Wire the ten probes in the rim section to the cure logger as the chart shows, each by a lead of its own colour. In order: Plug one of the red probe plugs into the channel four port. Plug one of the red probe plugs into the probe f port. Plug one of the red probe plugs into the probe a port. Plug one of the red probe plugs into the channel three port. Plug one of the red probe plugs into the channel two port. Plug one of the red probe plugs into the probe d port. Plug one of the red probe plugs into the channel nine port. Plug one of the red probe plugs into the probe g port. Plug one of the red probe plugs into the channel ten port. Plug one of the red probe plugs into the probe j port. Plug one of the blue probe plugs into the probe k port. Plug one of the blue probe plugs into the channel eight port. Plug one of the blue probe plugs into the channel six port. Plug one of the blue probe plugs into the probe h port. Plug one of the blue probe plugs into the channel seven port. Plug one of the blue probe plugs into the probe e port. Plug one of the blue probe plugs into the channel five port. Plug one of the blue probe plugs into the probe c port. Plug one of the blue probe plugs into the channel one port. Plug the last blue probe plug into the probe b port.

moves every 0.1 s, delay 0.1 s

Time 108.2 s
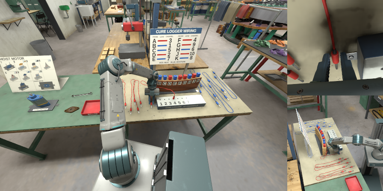C547 R512664385499590457600500498013e459565358 E423547

hold
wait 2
R500489498501499500500
R500476496503499501500
R500465494509499501500e496467477
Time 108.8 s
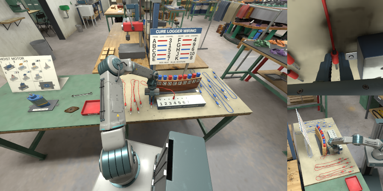C547 R512661385499591458600500499013e459561355 E423547

R500460493514498502500e497457467
R500456493517498503500e501452459
R502454494518498503500
R506455497518498504500
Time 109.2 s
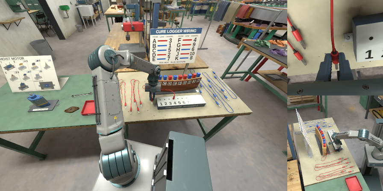C547 R513644382497598478600504502013e459541339 E423547

R511456501518498504500
R520460507518499504500
R526465513519500504500
R532471520519500504500
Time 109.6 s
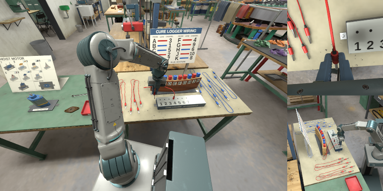C547 R519626383491600505600508506013e468530325 E423547

R536477523519500504500
R538480525519501503500
R539481526519502503500
R539481526519503503500
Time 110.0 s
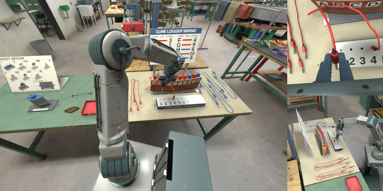C547 R534616393486594532599512508013e479530324 E423547

R540481526519503503500
R540481527519504503500
R541480527519505502500e525511510
R541481528518507500500
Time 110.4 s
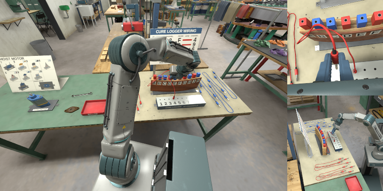C547 R551608404485581556599514507013e490533328 E423547

R540483529517509498500
R537489531516511495500
R533497533514512493500
R523510533512512492500
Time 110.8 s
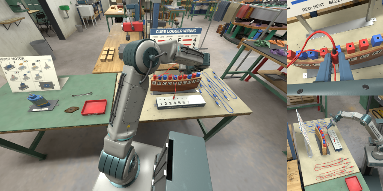C547 R567602417497566575600509497013e496538332 E423547

R514519530510511492500
R505523523507508494500
R500520516503505497500
R498513508501502499500
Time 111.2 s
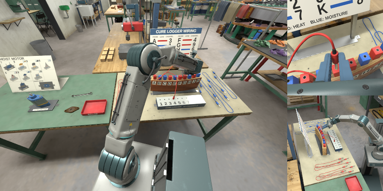C547 R573609428513555582599501484013e497542336 E423547

hold
R499501500
hold
hold
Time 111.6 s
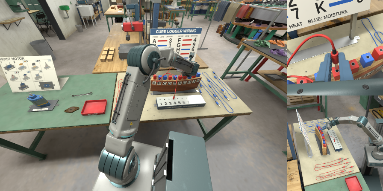C547 R572611429514555583599500483013e497543337 E423547

hold
R499501498504500499500
R499502496507500499500
R499503495509500499500
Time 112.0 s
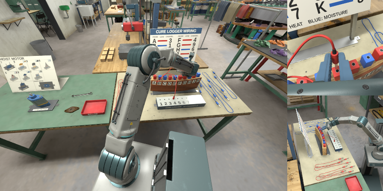C547 R572611429514552584599500483013e498542336 E423547

R499503496508499499500
R500505498505500499500
R500507499
R499509500
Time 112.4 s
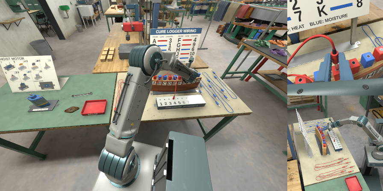C547 R572613428515543589599500483013e499543336 E423547

R499512500
R499518499
R500520500
R499521500
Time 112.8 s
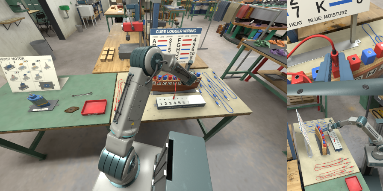C547 R572617428515542589599500483013e500545339 E423547

R499522499
R499521499
hold
R499506499
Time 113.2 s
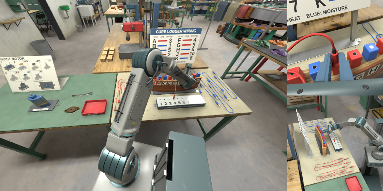C547 R572621428515541590599500483013e501547340 E423547

R499501499
R499500499
hold
hold
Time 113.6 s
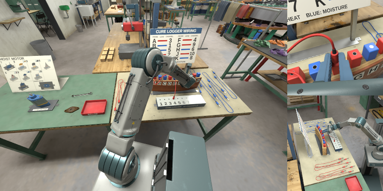C547 R572621428515543589599500483013e500546339 E423547

R499500499500500501510
hold
hold
R500499500
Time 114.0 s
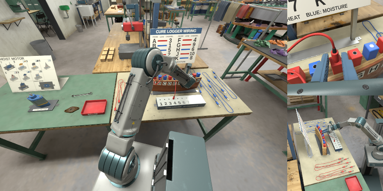C547 R572621427515543589599501483023e500546339 E423547

R499497495
R497492484499499500500
R494488472496499500500
R492485463490499500500
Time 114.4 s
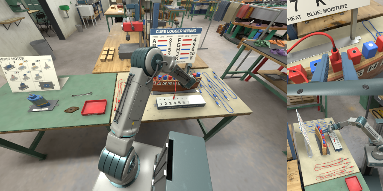C547 R571619423514544589599501484023e499542335 E423547

R487486460485498500500
R481488461481497500500
R475493465480497500500
R470497469479498499500
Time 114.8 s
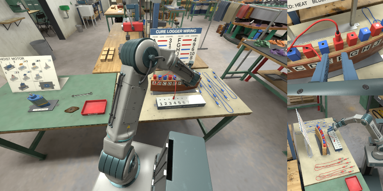C547 R565614407512562577599497487023e490531324 E423547

R466502474479498500500
R463505479480497500500
R462508482480497500503
R461508484479497500500
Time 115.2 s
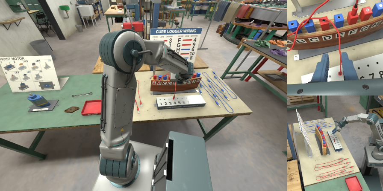C547 R550615396509582557599494492023e479526318 E423547

R460508484479498500500
R460509484479498500500
R460509484479498500500
R460509484479497500500
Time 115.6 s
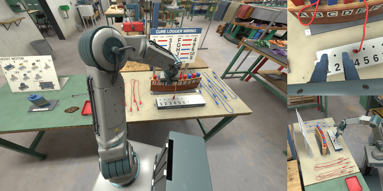C547 R534619389508595531600492497026e468526319 E423547

R460509484479497500500
R460508483479498500500e471509511
R460508484479498500503
R460509485479497500500
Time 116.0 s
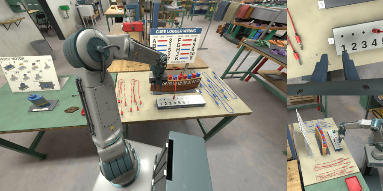C547 R517622382508600502600492503026e456530322 E423547

R461511486479497500500
R461514488480498500500
R464520493480498500500
R470528499479498500500
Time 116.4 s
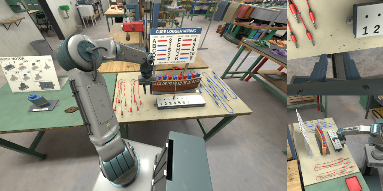C547 R501627377509596473599493508029e447537329 E423547

R478533507479498500500
R485536514480498501500
R491536517481497501500e497553546
R495535517482497501500e501555542
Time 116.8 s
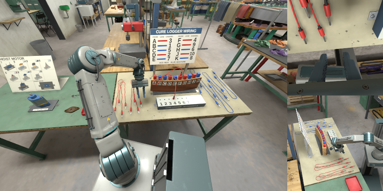C547 R492641380510584446599497513029e443556348 E423547

R497531516485498500500
R498525513489499500500
R499517508494500500500
R499508503
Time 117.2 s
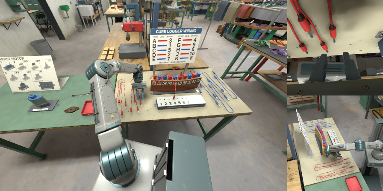C547 R491653387512571431599500516029e445573359 E423547

hold
hold
hold
R501507501
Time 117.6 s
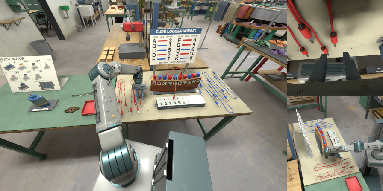C547 R490654387511571430599500516029e445573360 E423547

R501515501
R500519501
R500517500500499500500
R500514500
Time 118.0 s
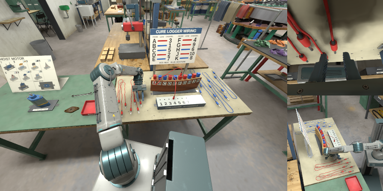C547 R491660387511571430599500516029e445577361 E423547

R500511500
R500506500
hold
hold
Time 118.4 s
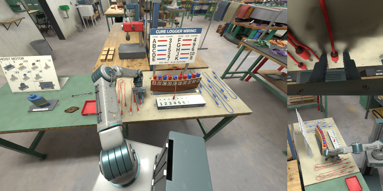C547 R491664388512571430599500517029e445579362 E423547

R500500500500500500472
hold
hold
hold
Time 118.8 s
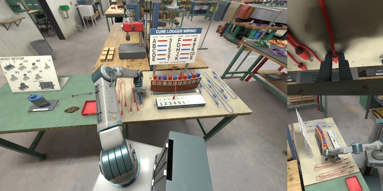C547 R491664388512571430599500517012e445579362 E423547

hold
hold
R500489498501500500500
R501477496504501500500
R501468494509502500500
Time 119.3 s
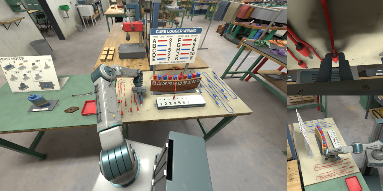C547 R491659387512572432599499516012e445575360 E423547

R501465494514502500500e493456474
R500462494518502500500e492451467
R501461494519503500500e495450463
R503461496519503500500e500453461
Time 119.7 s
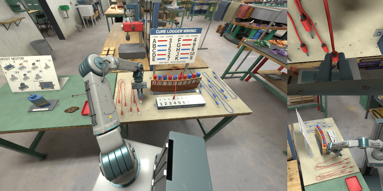C547 R491644384509587451599496512012e443555347 E423547

R505462500519503500500e504458461
R507463504518503500500e507463463
R510463508518503500500e510468466
R513466513519503500500e512473470
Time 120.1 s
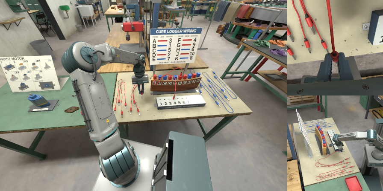C547 R494628386507597476600494507012e445539331 E423547

R516470517519503500500e513479474
R518473521519503500500e514483480
R519476525519503500500e514487484
R520477526520503500500e514489486
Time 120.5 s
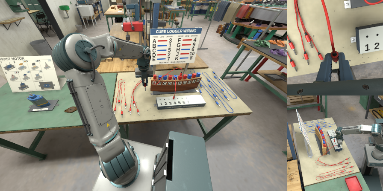C547 R501617394507600503600493500012e451531322 E423547

R520478526520503500500e514490487
R521478525520503500500e514491489
R521479526519503500500
R520480527519503500500
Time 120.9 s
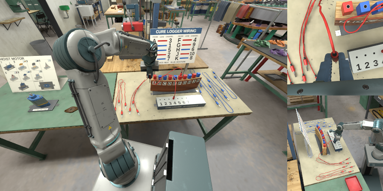C547 R510608405507595531600494494012e457527318 E423547

R520481528520503500500
R519488531520503500500
R517496533519503500500
R512507533518502500500
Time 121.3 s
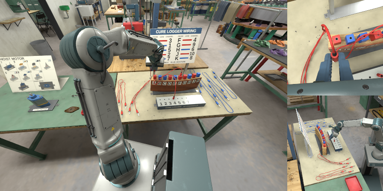C547 R518602418509583555599497488012e463527318 E423547

R507515528517502500500
R503519521512502500500
R500519514507502500500
R498512508
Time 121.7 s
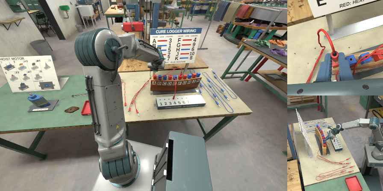C547 R520609428510571569599500485012e469528322 E423547

hold
R499500500
hold
hold
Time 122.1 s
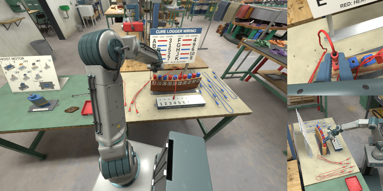C547 R520610429511571570599500485012e469529323 E423547

hold
hold
hold
hold
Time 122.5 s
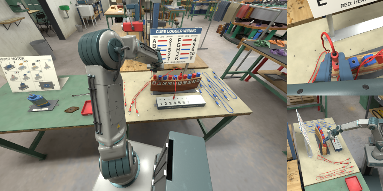C547 R520610429511571570599500485012e469529323 E423547

R500505499501500500500
R501510499502499500500
R501511499
R500509500
